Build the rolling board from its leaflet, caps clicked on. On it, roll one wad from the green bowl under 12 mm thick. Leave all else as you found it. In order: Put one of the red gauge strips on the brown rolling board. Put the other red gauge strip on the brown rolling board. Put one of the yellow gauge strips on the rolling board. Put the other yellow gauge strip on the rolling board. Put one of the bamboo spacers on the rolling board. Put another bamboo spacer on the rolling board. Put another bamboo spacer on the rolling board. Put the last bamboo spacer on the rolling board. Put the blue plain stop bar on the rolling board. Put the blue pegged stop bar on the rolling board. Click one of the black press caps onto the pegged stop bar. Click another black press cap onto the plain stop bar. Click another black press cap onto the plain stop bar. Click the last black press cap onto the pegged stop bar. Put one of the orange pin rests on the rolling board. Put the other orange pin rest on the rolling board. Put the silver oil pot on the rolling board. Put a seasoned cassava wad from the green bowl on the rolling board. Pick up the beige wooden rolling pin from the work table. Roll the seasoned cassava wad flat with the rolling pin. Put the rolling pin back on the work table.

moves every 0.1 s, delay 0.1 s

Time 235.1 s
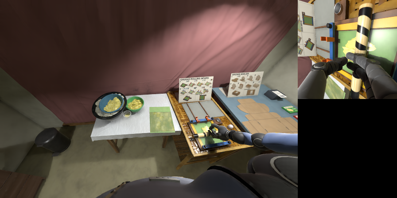C546 R637707353493583556512556418000t500493674i515504676m485506676e692549254

R499492500483500498500t500506496i500498497m500498498
R500494501482500497500t500484501i500517501m500517502
R500494501482500497500t500476503i500528503m500523503
R499494500482500497500t500470504i500525503m500528503
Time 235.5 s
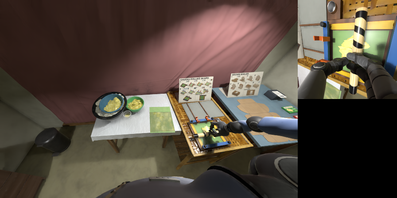C546 R637705353495594534513535407013t500482674i515517677m485517677e692550258

R499494500482500497500i500518501
R499495500483500497500
R498496500489500498500t500497500
Rm500501500
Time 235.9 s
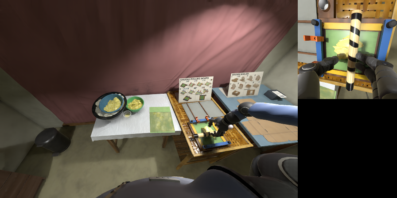C546 R638704352498599514514514402050t500463677i515534678m485535678e691555267

R499498498498500499500
Rt500501500
Rm500499500
R499499500499500500500
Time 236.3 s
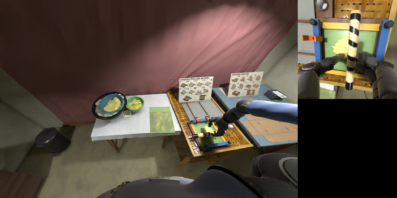C546 R638703352499599512514513402049t500463676i515535678m485535678e691556268

R499498500493500499500
R499496500488500498500
R499497501491500498500
R499498500496500499500
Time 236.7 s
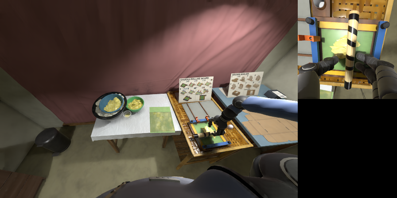C546 R638703352500600501515501401049t500464676i515535678m485534678e689559275

hold
hold
hold
R499500498508500501500t500504500i500496500m500496500
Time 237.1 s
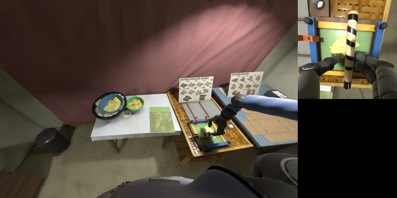C546 R638703352500600500515500401049t500464676i515535678m485534678e689559275

R499501497516500502500t500512500i500488500m500488500
R500501495519501503500m500488500
R500501494520500504500t500512500i500488500m500488500
R500501495520500504500t500503499i500498499m500497499
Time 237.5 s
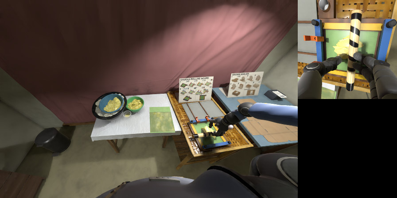C546 R637704352497597524514524404025t500476677i515523678m485523678e692552262

R500502496521500504500t500511496i500491497m500491497
R500502497521500503500t500501500i500499500m500498500
R499502496521500503500t500510497i500492498m500491498
R500502495521500504500t500516493i500487496m500487495
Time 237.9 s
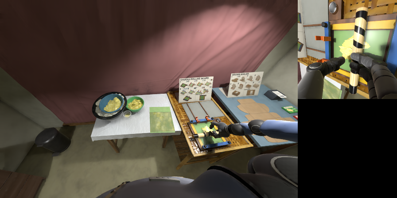C546 R637705352494588547513547413014t500482675i515519677m485517677e692548255

R501502495520500504500t500499501i500501501m500500501e501508499
R501500496514500502500t500503500i500497500m500497500
Rt500489506i500507504m500508504
Ri500504502
